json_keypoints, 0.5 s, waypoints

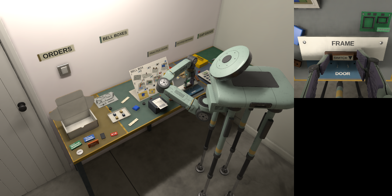R 309 -424 68, 0 0 -100, -77 -64 0, 65. Base. Camera 525 1126 1221, 8 -75 -65, -100 -9 -2
{"arm": {"points": [309.2, -424.1, 187.8, 341.8, -397.0, 67.8, 276.4, -451.1, 67.8]}, "base": [0.0, 0.0, 0.000]}

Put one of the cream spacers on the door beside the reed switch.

{"arm": {"points": [327.1, -387.8, 227.7, 371.0, -370.4, 106.2, 293.5, -436.4, 111.5]}, "base": [-0.2, 0.0, 0.000]}
